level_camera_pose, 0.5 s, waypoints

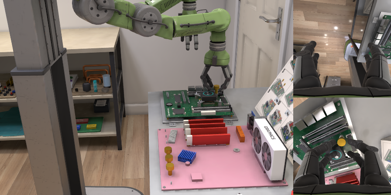R 247 520 1249, 0 100 -1, 93 0 -37, 29, tips 18 -22 147, 18 22 146, -18 22 147, -18 -22 147. L 174 420 1534, 0 100 0, 6 0 -100, 126, tips 18 74 147, 18 -74 147, -18 -74 147, -18 74 147. Base. Camera 588, -2 41 91, 100 4 0
R562630562500600499593500463029t500500500i500500500m500500500r500500500 L543605634500600500506500400126t500500500i500500500m500500500r500500500 B500500500

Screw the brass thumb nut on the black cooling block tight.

R562630562500600499593500464019t500505500i500495500m500495500r500505500
